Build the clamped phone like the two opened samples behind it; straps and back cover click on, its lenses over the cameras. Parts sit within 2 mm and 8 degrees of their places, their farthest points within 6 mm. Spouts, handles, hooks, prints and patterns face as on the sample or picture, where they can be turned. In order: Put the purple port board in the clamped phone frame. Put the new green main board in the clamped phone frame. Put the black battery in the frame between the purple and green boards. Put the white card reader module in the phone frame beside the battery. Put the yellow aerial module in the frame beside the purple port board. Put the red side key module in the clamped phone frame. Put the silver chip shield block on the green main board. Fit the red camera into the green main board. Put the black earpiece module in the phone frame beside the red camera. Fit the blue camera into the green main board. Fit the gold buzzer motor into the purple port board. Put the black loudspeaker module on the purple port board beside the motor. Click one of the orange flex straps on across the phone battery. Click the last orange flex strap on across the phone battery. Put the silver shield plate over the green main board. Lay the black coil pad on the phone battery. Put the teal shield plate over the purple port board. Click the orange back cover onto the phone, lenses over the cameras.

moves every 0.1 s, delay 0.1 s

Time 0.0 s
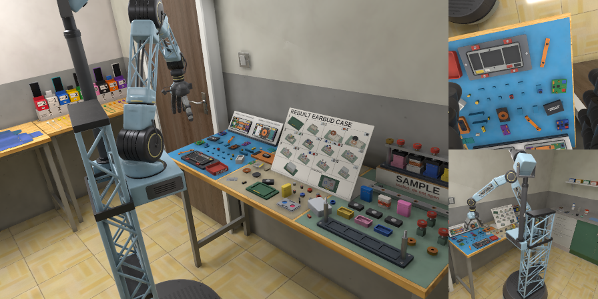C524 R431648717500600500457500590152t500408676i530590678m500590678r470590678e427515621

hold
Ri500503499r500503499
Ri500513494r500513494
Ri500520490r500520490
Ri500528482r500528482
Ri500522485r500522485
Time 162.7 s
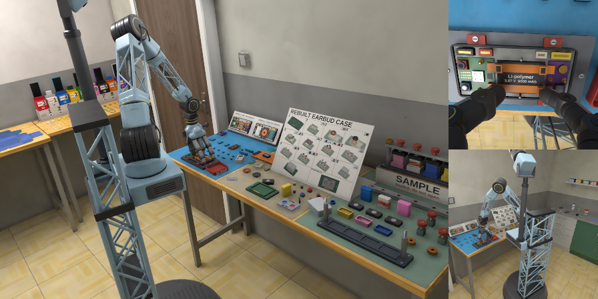C524 R442699694499600501562501422043t500465676i530606670m500531678r470606670e399532649

R500502500
R500502500
R500503500
hold
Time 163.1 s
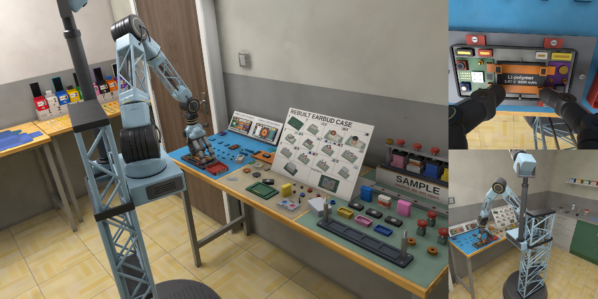C524 R442700694500600501562501422043t500465676i530606670m500531678r470606670e399533650

hold
hold
R500502500501500500500
hold
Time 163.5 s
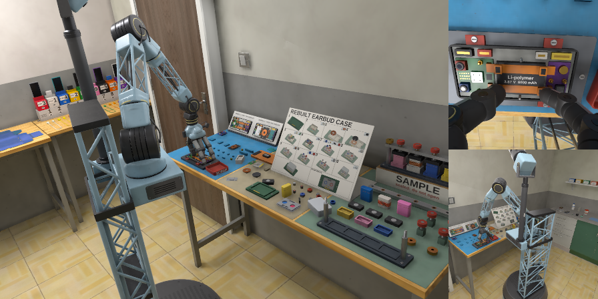C524 R442700694500600501562501422043t500465676i530606670m500531678r470606670e399533650

hold
hold
hold
hold
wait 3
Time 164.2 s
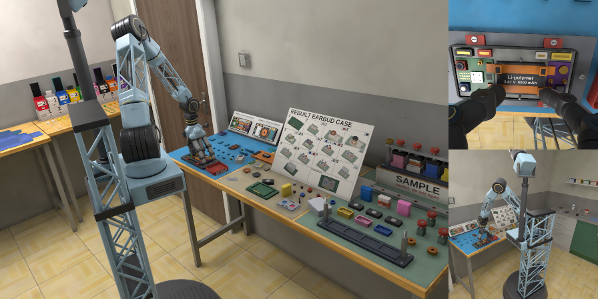C524 R442700694500600501562501422043t500465676i530606670m500531678r470606670e399533650

hold
hold
hold
hold
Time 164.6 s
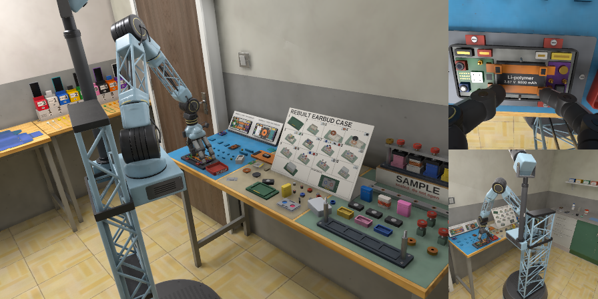C524 R442700694500600501562501422043t500465676i530606670m500531678r470606670e399533650

R500500500500500500500
hold
hold
hold
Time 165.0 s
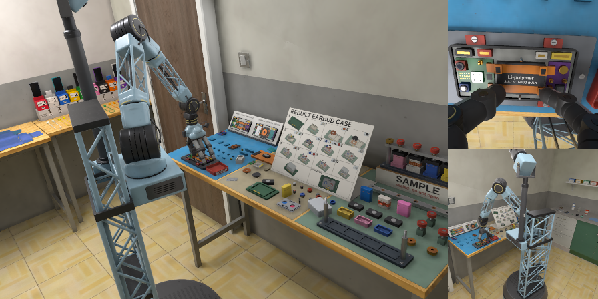C524 R442700694500600501562501422043t500465676i530606670m500531678r470606670e398533650

hold
Rt500503499i500506496m500497499r500506496
Rt500500499i500513491m500501500r500514490
R500501500t500498500i500518487m500503500r500516489
Rm500504500r500513490
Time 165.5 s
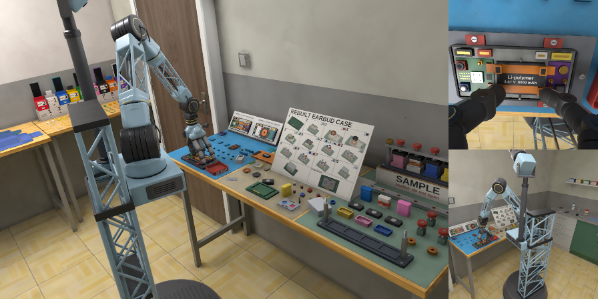C524 R442700694500600501562501422043t500465676i530608669m500531678r470609669e399533650

Rr500507494
R500499500t500498500m500504500
R500496499
R502491498500501500500m500501500
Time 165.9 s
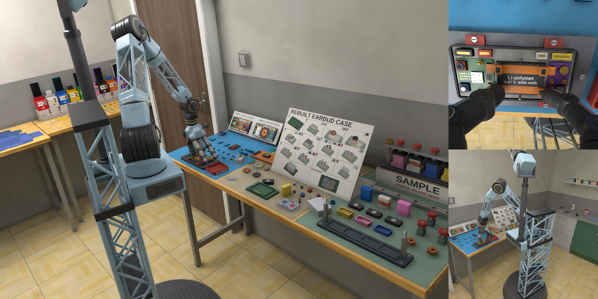C524 R442700694500600501562501422047t500464676i530624658m500535678r470624658e399533650

R505482492500503500500m500499500
R511477484500507500500t500502500m500498500
R519479470500512500500t500506500m500495500
R528487459500517500500t500510500m500492500
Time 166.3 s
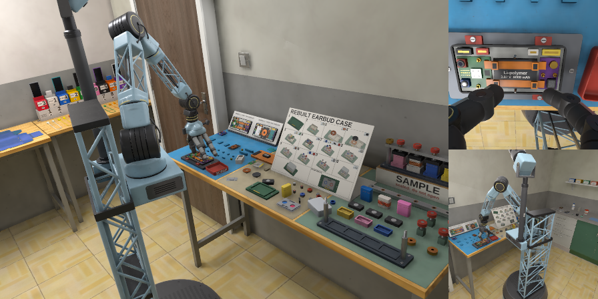C524 R444694691500600501559501419049t500463676i530624657m500535678r470624657e398529645

R534494451499521500500t500512500m500489500
R536498448499523500500t500512500m500489500
R536500447499523500500t500504500m500497500
R536500447499523500500t500503499i500497502m500495499r500497503
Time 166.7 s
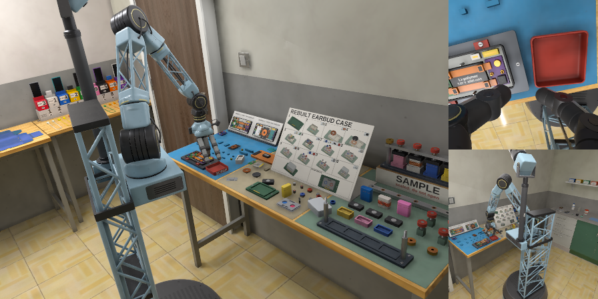C524 R457690673500600501535501406028t500474676i530624657m500525678r470624657e405523638

R536501446499523500500t500501500i500501499m500499500r500501500e523497495
R535504447499523500500t500504500i500501499m500496500e526500498
R533510451499521500500m500497501r500501499e531505503
R530517457499518500500t500499500m500500501
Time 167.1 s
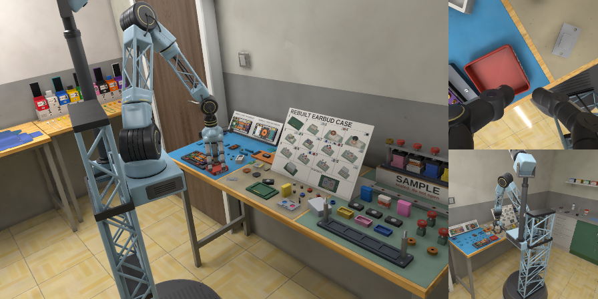C524 R472691652500600501503501400021t500477676i530624657m500521678r470625657e416522635

R522523469499513500500t500503499i500498502m500495498r500499501
R513524481499508500500t500501500i500501500m500498500r500502498
R505518491499504499500t500502500i500499501m500496499r500501499
R501510497t500503499i500494505m500496499r500498502
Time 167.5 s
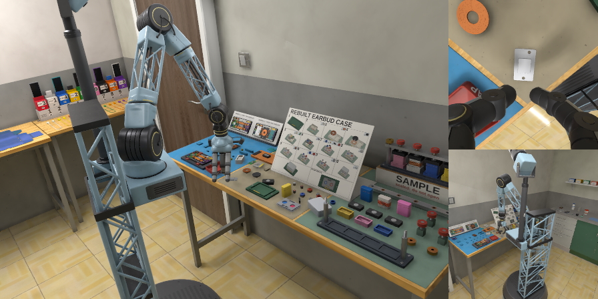C524 R481699638499600500484500401015t500479675i530624658m500518677r470622659e431526639

Rt500499501i500497502m500501501r500499500
Rt500500501i500505496m500501501r500504496
Ri500504497m500502501r500505496
Rr500503497
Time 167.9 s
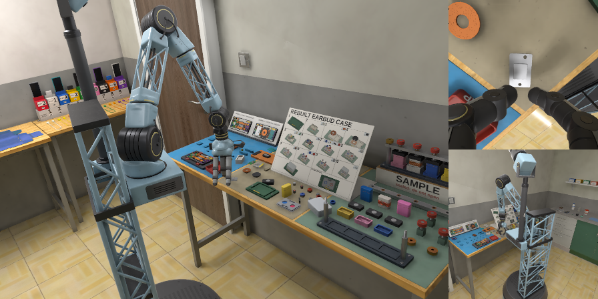C524 R481702638500600500482500402014t500480676i530617663m500517678r470619662e433527640

Ri500505496r500505496
R501503500r500502498
R501506501
R501509501r500501499
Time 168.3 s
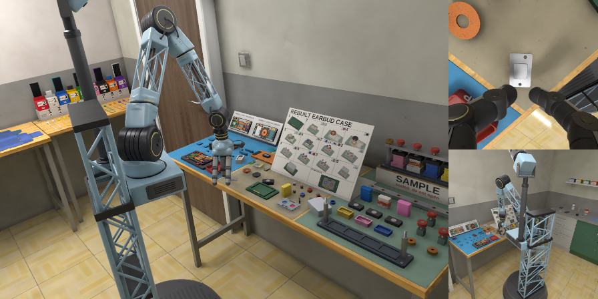C524 R482702638500600500482500402014t500480676i530623659m500517678r470624658e433528640

R500509501
R500508500
R500506500
hold
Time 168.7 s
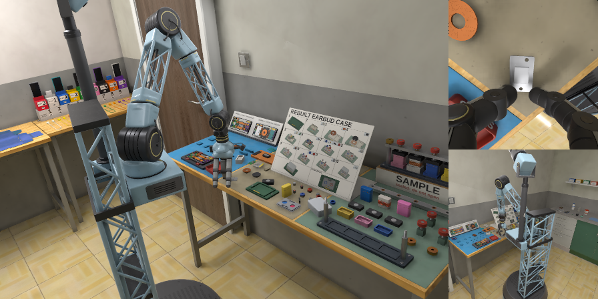C524 R482705638500600500482500402014t500480676i530625657m500517678r470625657e437530642

R500502500
hold
hold
Rt500501500m500499500
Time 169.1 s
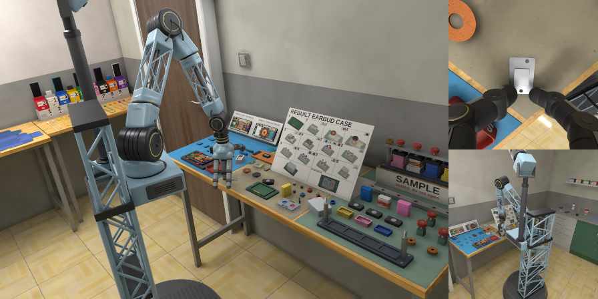C524 R482706638500600500482500402014t500480676i530625657m500517678r470625657e438530642

Rt500505500m500496500
Rm500495500
Rt500506500m500495500
Rt500503500m500498500
Rt500503498i500498502m500495498r500498502
Rt500503498i500495504r500493506
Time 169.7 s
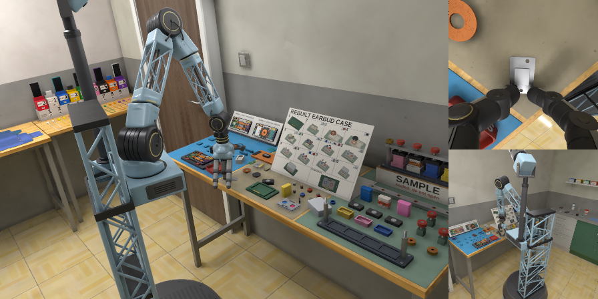C524 R482706638500600500482500402008t500483677i530625657m500515679r470625657e438530642

Ri500494505
Ri500495504r500493506
Ri500493505r500494505
hold
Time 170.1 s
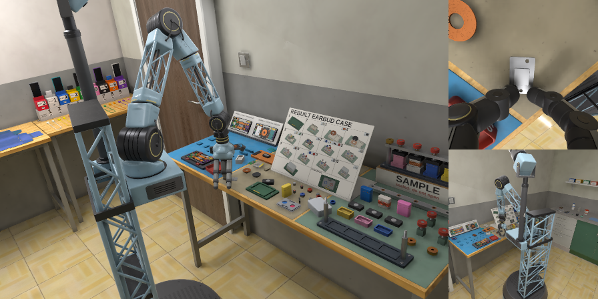C524 R482706638500600500482500402009t500483676i530619662m500515679r470618663e438530642

Ri500493505r500498501
R500499499
R500496499500499500500
R499489501500498500500i500498501r500497502
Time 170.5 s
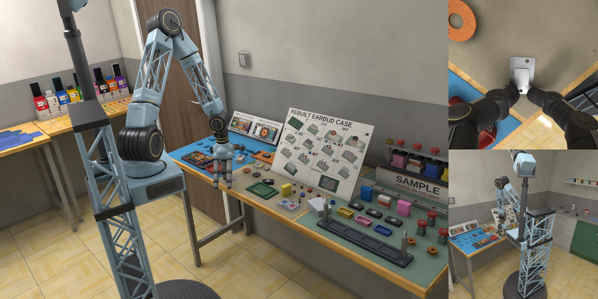C524 R482706638500600500482500402009t500483676i530612667m500515679r470614665e438530642

R498478504500494500500
R496469508500488500500
R492466514500478500500
R490470519500471500500
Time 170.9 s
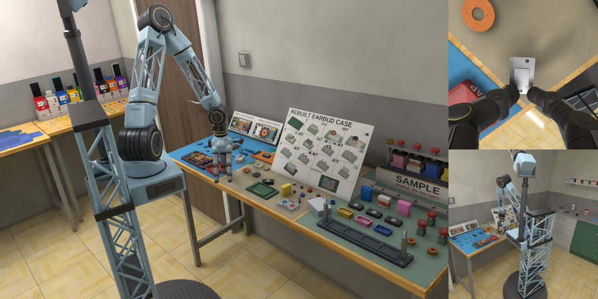C524 R480697640500600500494500400009t500483676i530610668m500515679r470612667e430525638

R488480522500466500500
R487491523500464500500
R487498524500463500500
R487500524500463501500
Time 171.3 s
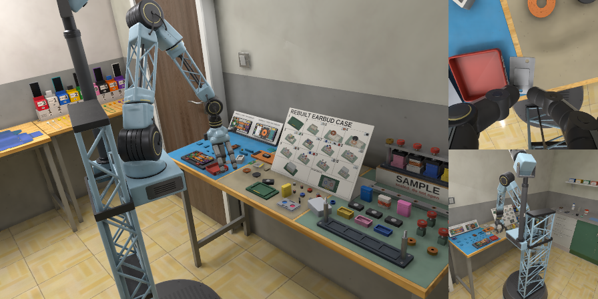C524 R475690649501600500541500409009t500483676i530610668m500515679r470611667e422520631

R487500524500463501500
R487500524500464500500e498500500
R486500524501464500500e498500500
R486499523501464501500
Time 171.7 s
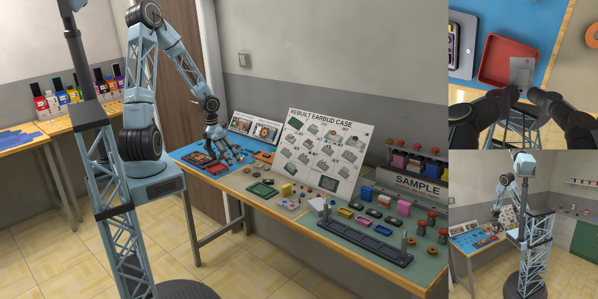C524 R470690659500600500581499441009t500483676i530610668m500515679r470611667e422519631

R488499523501464501500
R488500523500463500500
R487500524500463500500
R487500524500464500500
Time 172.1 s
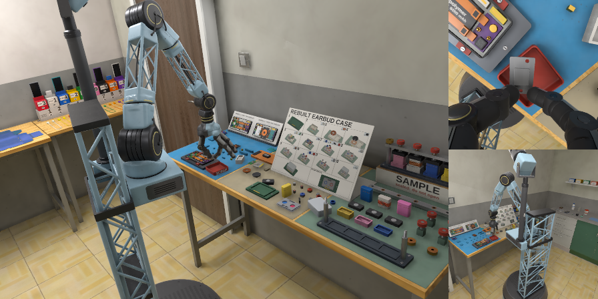C524 R465690667500600500598500482009t500483676i530610668m500515679r470611667e422520631

R487500523501464501500
R487500523501464501500
R487499523500464500500
R487499524500464500500
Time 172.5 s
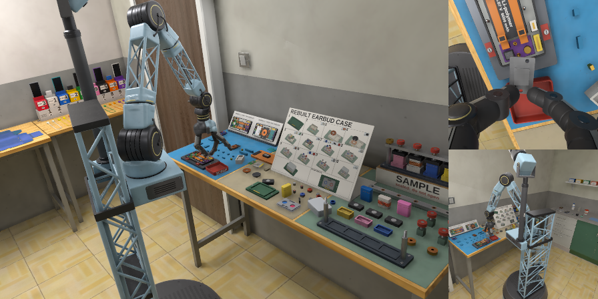C524 R459690677500600500592500539009t500483676i530610668m500515679r470611667e423520632

R486500524500463500500
R487500523501464500500
R487500523501464501500
R487500523501464501500
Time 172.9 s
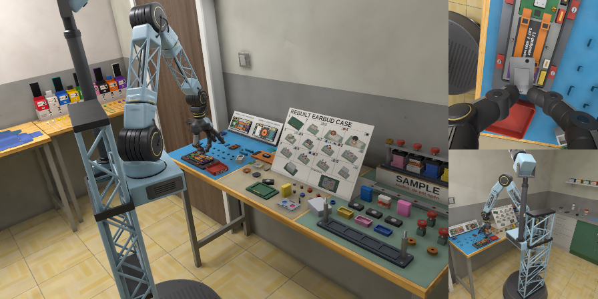C524 R454690686501600500566500575009t500483676i530610668m500515679r470611667e425522634

R487500523500463500500
R487500524500463500500
R486499523500464500500e504506507
R488500523501464501500e506506507
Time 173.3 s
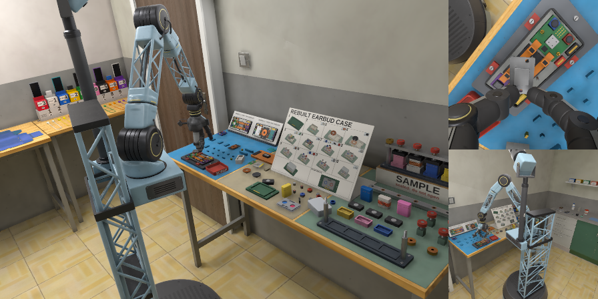C524 R448690697501600500513500599009t500483676i530610668m500515679r470611667e428524636

R486500523501464501500e507506507
R487500523501464500500e510507507
R488502523501466500500
R489506520500469500500
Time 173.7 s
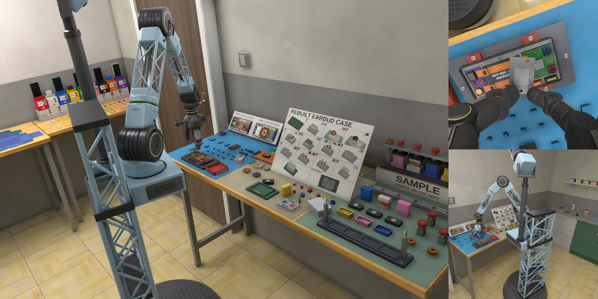C524 R442690706500600501464500593009t500483676i530610668m500515679r470611667e430526639

R492513515500476500500
R494518509500485500500
R497516505501493500500
R499510501
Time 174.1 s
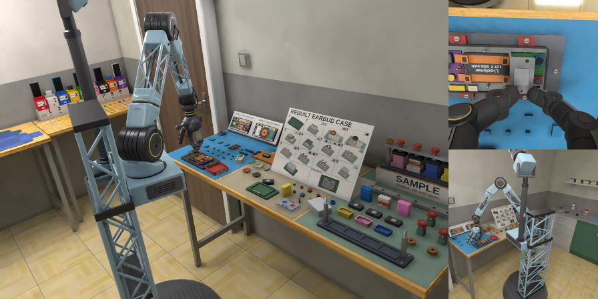C524 R439695711500600500438500578009t500483676i530610668m500515679r470611667e434531644

hold
hold
hold
R501502499501500501500
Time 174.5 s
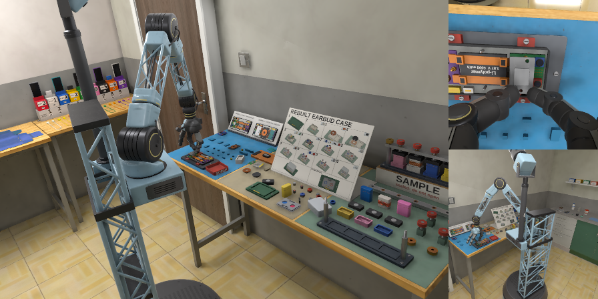C524 R439697711500600501437499578009t500483676i530610668m500515679r470611667e434532646

R502504499502500502500
R502505499
R501504499501500501500
R499504499
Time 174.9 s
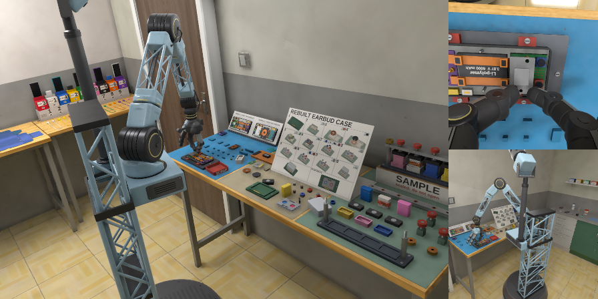C524 R440699711498600503437497578009t500483676i530610668m500515679r470611667e436533645

R500503499
R501502500
R500501500
R500501500
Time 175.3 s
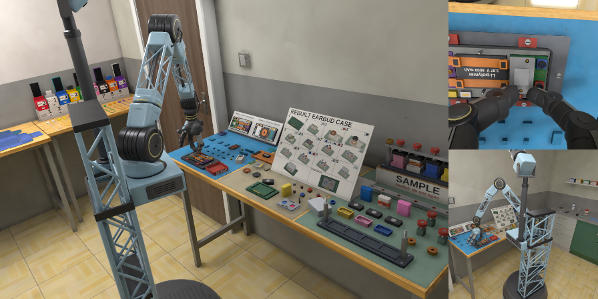C524 R440700711498600503437497578009t500483676i530610668m500515679r470611667e437533646

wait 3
Rt500502499i500504498m500496498r500503498
Rt500500499i500509493m500499499r500509493
Rt500499500i500512491m500501500r500513490
Ri500511491m500501500
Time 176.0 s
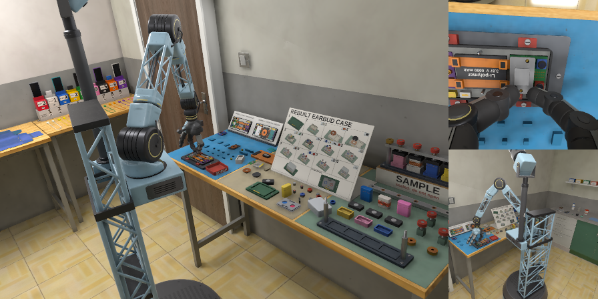C524 R440700711498600503437497578009t500483676i530614666m500515678r470614666e437534646

R500496500t500495500m500505499
R502492500t500490500m500507500
R509485502t500491500
R519481505t500495500
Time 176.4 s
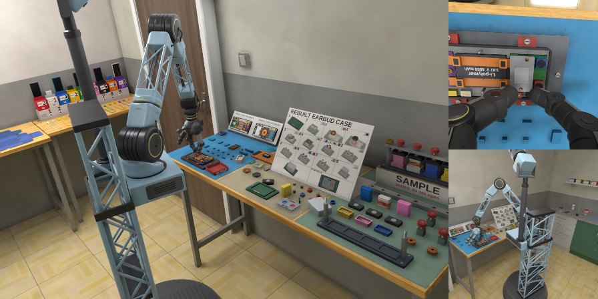C524 R440699711498600503437497578016t500480676i530624657m500519678r470625657e437533645

R536484510499500500500
R550492513
R561499516499500500500
R564500517499500499500
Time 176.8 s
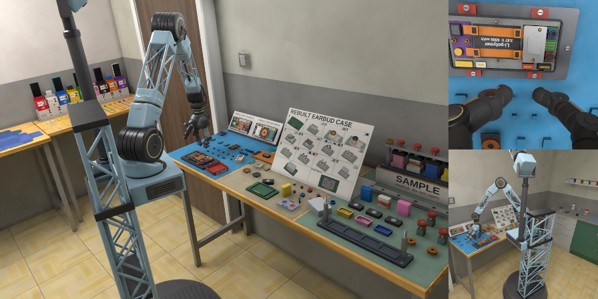C524 R452693715498600502437498577024t500474676i530625657m500522678r470625657e443533643

R563501517
R558504516499500499500
R546511512e519520511
R531517508e512518512
